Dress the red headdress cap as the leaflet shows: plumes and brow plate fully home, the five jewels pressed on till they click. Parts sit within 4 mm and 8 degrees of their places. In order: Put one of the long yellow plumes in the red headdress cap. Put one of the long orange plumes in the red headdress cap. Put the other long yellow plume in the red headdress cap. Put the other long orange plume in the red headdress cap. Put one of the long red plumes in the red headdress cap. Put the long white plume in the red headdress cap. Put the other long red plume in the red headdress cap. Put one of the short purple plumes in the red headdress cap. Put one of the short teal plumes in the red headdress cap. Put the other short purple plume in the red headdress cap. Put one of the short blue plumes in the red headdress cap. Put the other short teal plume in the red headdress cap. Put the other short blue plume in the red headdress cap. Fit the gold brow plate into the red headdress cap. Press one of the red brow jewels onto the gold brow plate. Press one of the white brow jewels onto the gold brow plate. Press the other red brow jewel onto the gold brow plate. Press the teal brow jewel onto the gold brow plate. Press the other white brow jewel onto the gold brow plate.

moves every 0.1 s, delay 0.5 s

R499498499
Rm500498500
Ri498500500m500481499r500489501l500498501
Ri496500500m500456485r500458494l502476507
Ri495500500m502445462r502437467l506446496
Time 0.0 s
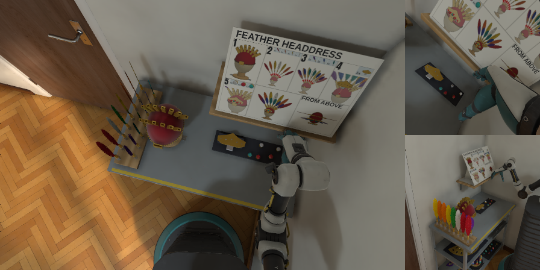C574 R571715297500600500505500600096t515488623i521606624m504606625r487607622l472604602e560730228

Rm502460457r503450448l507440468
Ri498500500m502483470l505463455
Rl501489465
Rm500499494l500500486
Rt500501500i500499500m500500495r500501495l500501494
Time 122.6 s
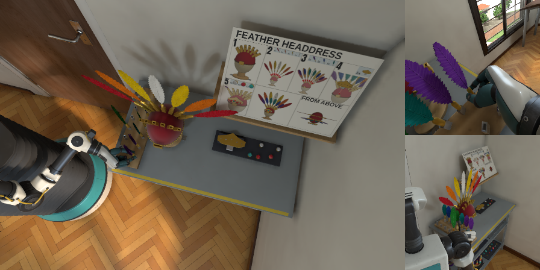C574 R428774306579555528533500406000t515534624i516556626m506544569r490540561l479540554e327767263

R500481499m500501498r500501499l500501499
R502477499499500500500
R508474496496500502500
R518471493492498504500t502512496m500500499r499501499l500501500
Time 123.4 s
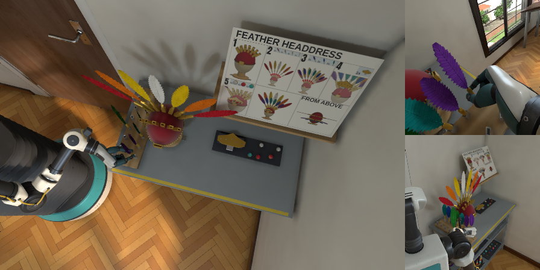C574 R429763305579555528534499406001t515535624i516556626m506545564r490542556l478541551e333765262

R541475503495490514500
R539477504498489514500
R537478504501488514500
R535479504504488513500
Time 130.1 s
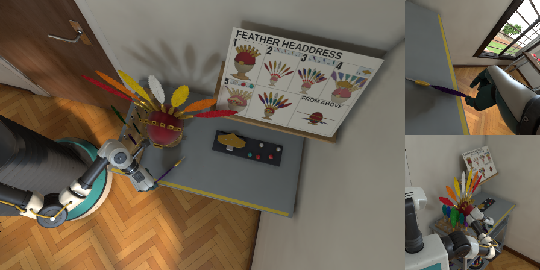C574 R452771279513599502558494419012t515527624i515565626m506544574r490540566l478539560e368742250

R500513502501500496500
R501514502500500496500
R502517502
R502518502
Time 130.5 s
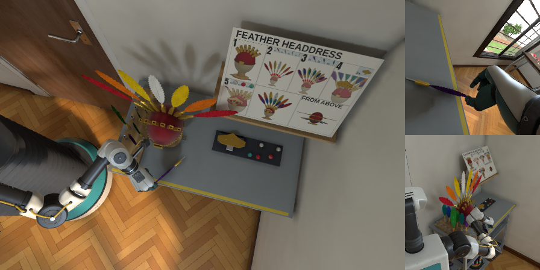C574 R452771279514599502559493419012t515527624i515565626m506544574r490540566l478539560e367742249

R502513501
R501508500
R500503500
R499500500
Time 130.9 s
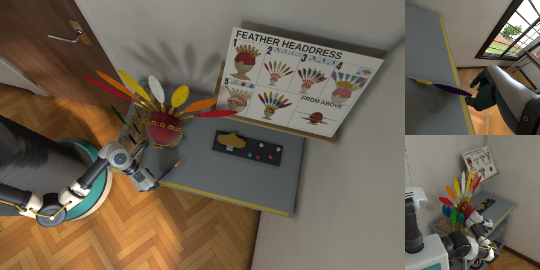C574 R453778280519598503559491419012t515527624i515565626m506544574r490540566l478539560e364746251

hold
Rt500504500i500494500
hold
Ri500494500
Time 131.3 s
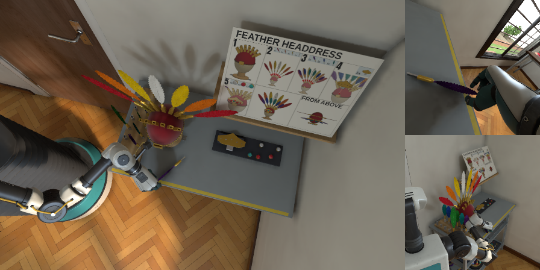C574 R454783280519598503559491419012t515527624i515565626m506544574r490540566l478539560e363748254

Rt500503501i501494500
Rt500503501i501494500
Rt500504500i501493499
Rt500506499i501494499
Rt500506500
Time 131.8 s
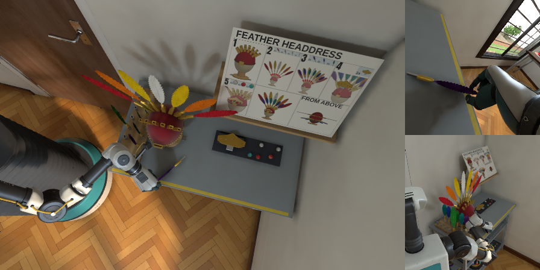C574 R454783280519598503559491419006t515531624i515560626m506544574r490540566l478539560e363748254

Rt500505500
Rt500502499i500496499
Rt501506497i501491497m500500497r500500498l500500498
Rt501511495i502486494r500500497l501500497
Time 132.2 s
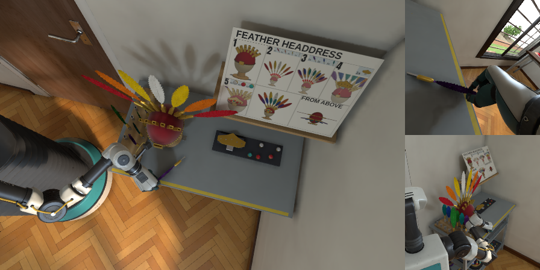C574 R454783280519598503559491419000t515535624i517552625m506544574r490540566l478539560e363748254

Ri502488495m500500497
R499497500t501513496m500500497r500500497l501501497
R499489500i502488496m500500497r500500497
R499480500t502513496m500500497l500500498
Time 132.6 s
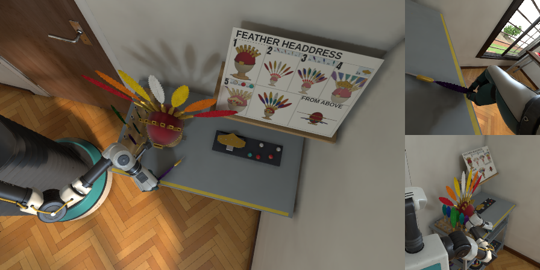C574 R454783280519598503559491419000t515537624i517551626m506544574r490540565l478539559e363748254

R497472501500499501500t502512496m500500497r500500497l500500498
R494467502499497502500
R491470503495493503500m500500497r500501497l500501498
R489477503491489503500
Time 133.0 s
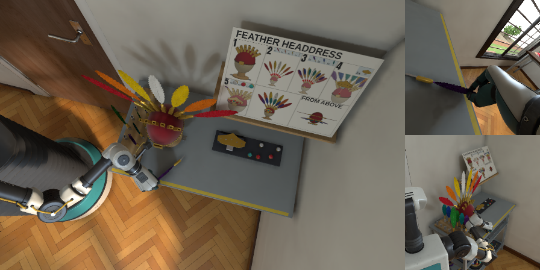C574 R454781280519598503559491419000t515538624i517551625m506544569r490540561l479540555e363747253

R488480502488486503500m500500497l500501498
R489482502488485504500m500501498r499501499
R489484502488486503500
R490484503488486502500
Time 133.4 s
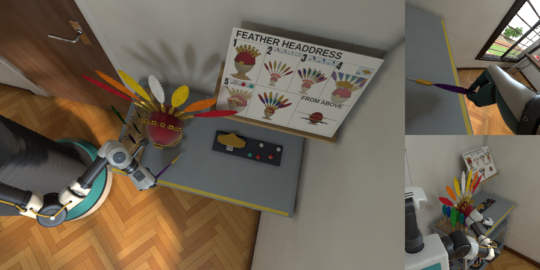C574 R452770281516599501563490423000t515537624i517550625m506544566r490540558l479540553e367743250

R489484503487485503500r500501499
R489484503487486503500
R489484504487486502500
R489484505487486501500
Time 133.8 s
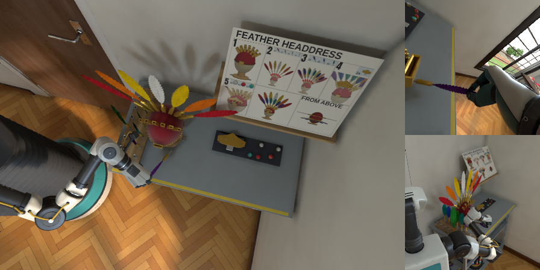C574 R448763281513598486578481441000t515537624i517550625m506545563r490542557l478541551e366742247

R489484506487486501500
R488484506487486501500
R488484507487486500500
R487484508487486500500
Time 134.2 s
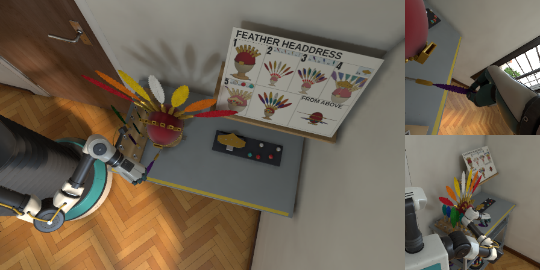C574 R443756282515594468591474466000t515537624i517550625m506545563r490542556l478542551e365742246

R486483509487486499500
R486482511488485499500
R485482513488485498500
R484481514489485496500
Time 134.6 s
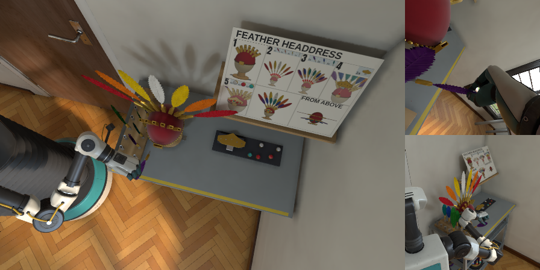C574 R439749284523586454595470492000t515537624i517550625m506545563r490542556l478542551e363744246

R482480516490485495500
R481480518491485494500
R481478521492485492500
R481477522494485490500
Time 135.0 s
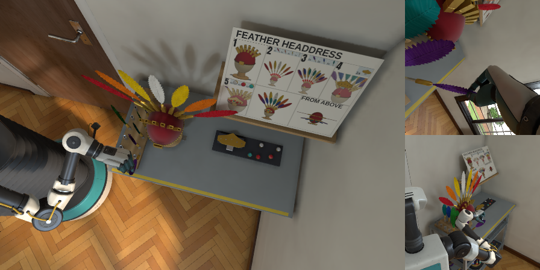C574 R433741288536576446593469519000t515537624i517550625m506545563r490542556l478542551e360747247

R482475524497486488500
R483474524498487486500
R484474523498488485500
R485474522498489484500
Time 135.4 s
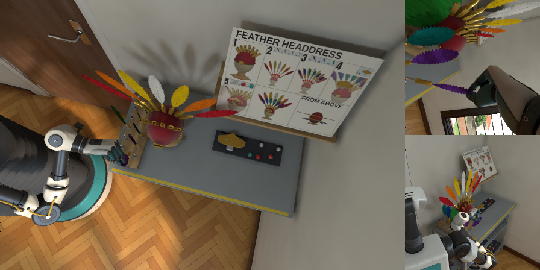C574 R426732296556564447583464543000t515537624i517550625m506545563r490542556l478542551e353755253

R487474521497489484500
R488475520495490484500
R489477519493491484500
R490478519491492485500
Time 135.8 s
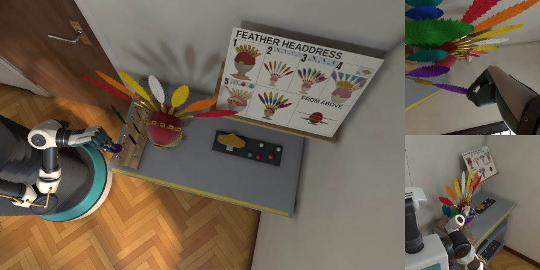C574 R421722305574551456566452557000t515537624i517550625m506545563r490542556l478542551e341763264

R490479518490492485500
R491481518490492486500
R492483517489492486500
R493485517488493486500
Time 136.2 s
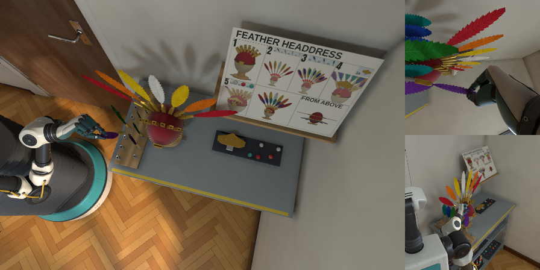C574 R416710315591525466542443571000t515537624i517550625m506545563r490542556l478542551e331767271

R494487516487496487500
R495489516486498487500
R497491516486499487500
R498494514486501488500
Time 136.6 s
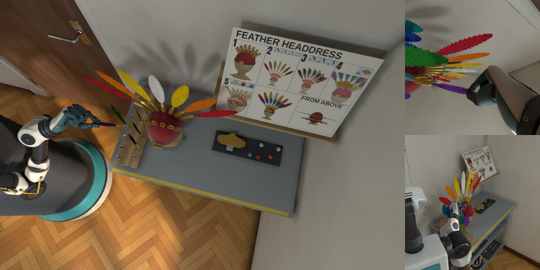C574 R413701323597500475522449583000t515537624i517550625m506545563r490542556l478542551e326768274

R500496512488503490500
R502498511491503492500
R506502507495502494500t503512496r500501500
R509506503498501496500
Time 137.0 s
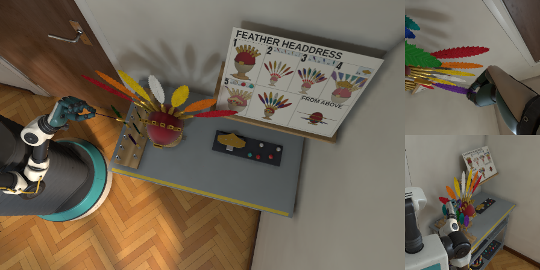C574 R412697329596480479512462592000t515537624i517550625m506545563r490542556l478542551e325769275

R507505501
hold
hold
hold
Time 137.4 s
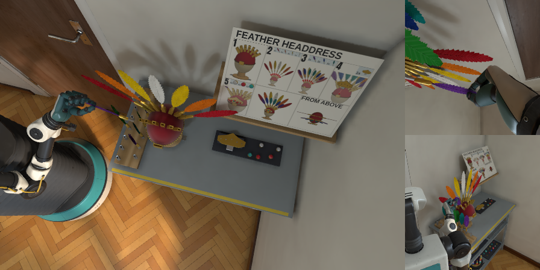C574 R413697333591465479512474596000t515537624i517550625m506545563r490542556l478542551e329768273

hold
hold
R499499501
R500500503500499500500
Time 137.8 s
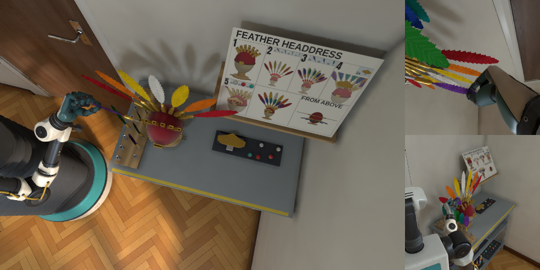C574 R415699333591464479512474596000t515537624i517550625m506545563r490543556l478542551e333767268

R501500504501499500500
R501499503
R501499502
R500500501
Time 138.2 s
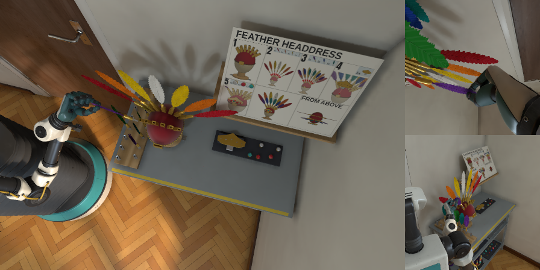C574 R415699333591464479512474596000t515537624i517550625m506545563r490543556l478542551e333767268

R500500500
R501501500
R501502500
R501503500501500499500
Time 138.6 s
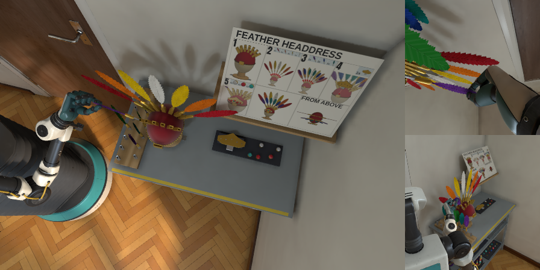C574 R416699334591464479511473596000t515537624i517550625m506545563r490543556l478542551e334766268

R502502500
R502503500
R502503500
R502503500
